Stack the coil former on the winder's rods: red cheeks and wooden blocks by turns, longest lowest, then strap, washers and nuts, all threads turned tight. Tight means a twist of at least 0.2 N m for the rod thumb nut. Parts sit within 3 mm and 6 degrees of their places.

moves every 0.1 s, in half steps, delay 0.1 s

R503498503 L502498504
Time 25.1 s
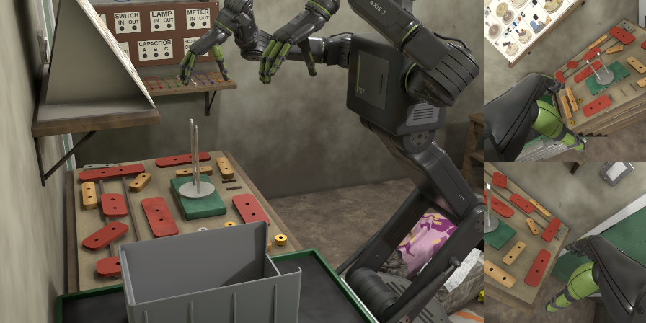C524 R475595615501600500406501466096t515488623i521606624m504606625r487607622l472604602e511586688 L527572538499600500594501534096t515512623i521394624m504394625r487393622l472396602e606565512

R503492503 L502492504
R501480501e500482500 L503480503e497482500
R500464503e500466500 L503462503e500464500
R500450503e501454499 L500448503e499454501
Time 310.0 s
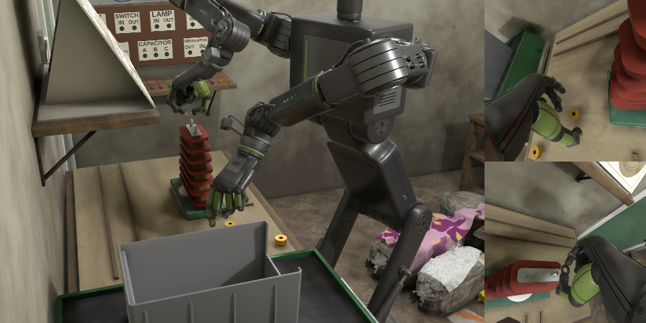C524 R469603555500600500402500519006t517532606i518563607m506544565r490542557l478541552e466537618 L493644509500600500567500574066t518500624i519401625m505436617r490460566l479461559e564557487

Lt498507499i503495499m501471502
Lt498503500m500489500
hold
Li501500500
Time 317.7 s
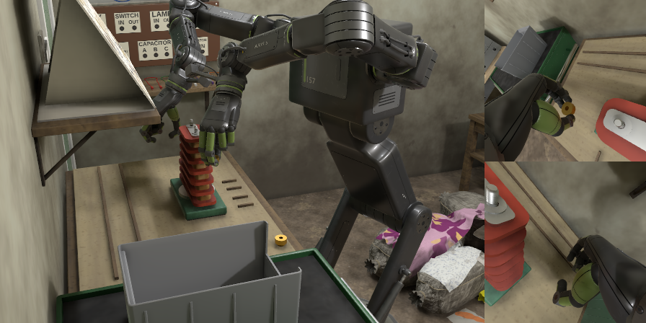C524 R447628576500600500421500439023t517520606i517573607m506544574r490540566l478539559e458557664 L485611523500600500526500597018t515469623i523435625m506437624r490457556l478458551e549540505

L475432545500464500500
R504496498500500500500 L476442548500466500500e457482569
L477456547500468500500e461494561
L482472541500474500500e463516544
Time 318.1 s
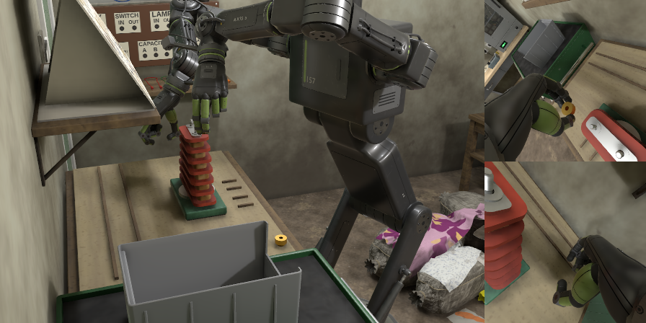C524 R447629576500600500421500438023t517520606i517573607m506544574r490540566l478539559e458557664 L480598532500600500502500600018t515469623i523435625m506437624r490457556l478458551e543537515

L489492527500484500500e472526526
L495508514500490500500e479528511
L500512506e486524504
Le493512502
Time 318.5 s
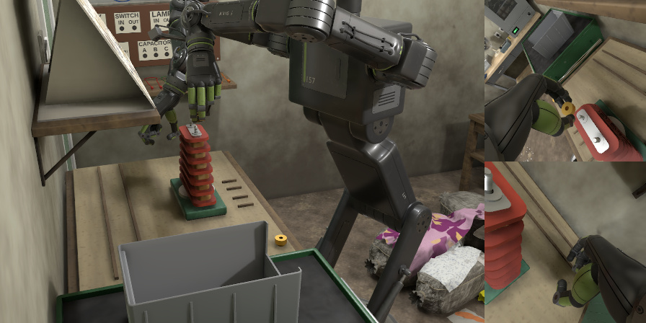C524 R447629576500600500421500439023t517520606i517573607m506544574r490540566l478539559e458557664 L476596539501600500487500599018t515469623i523435625m506437624r490457556l478458551e536541522

hold
hold
hold
hold
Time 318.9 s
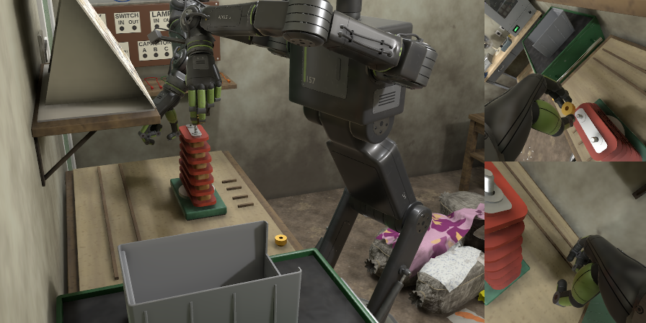C524 R447629576500600500421500439023t517520606i517573607m506544574r490540566l478539559e458557664 L476597539501600500487500599018t515469623i523435625m506437624r490457556l478458551e536542522

hold
R506498497 L504500496t500484495i499510497
hold
hold
hold
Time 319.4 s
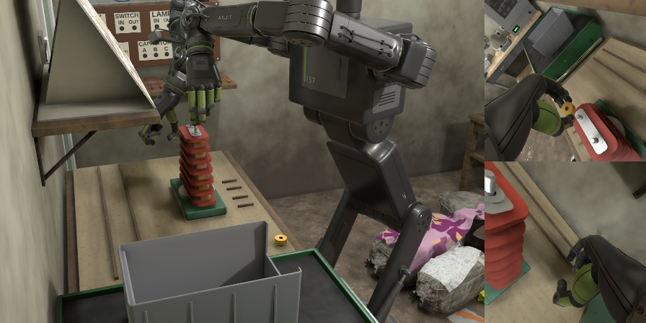C524 R447629576500600500421500439023t517520606i517573607m506544574r490540566l478539559e458557664 L476597539501600500487500599018t514469623i524435625m506437624r490457556l478458551e536542521

L502498507
L499498513500500503500t503483495m500508497
L497500516
L496502513
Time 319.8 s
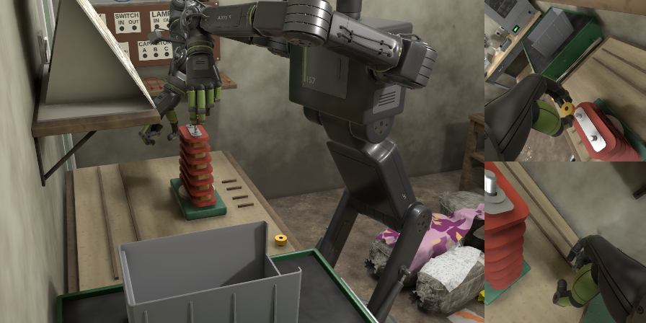C524 R447629576500600500421500439023t517520606i517573607m506544574r490540566l478539559e458557664 L475597541500600500487500599018t514469624i524435625m506437624r490457556l478458551e535542523

L499504507500498500500
L502504504t502490497i499506498m499505498
hold
hold
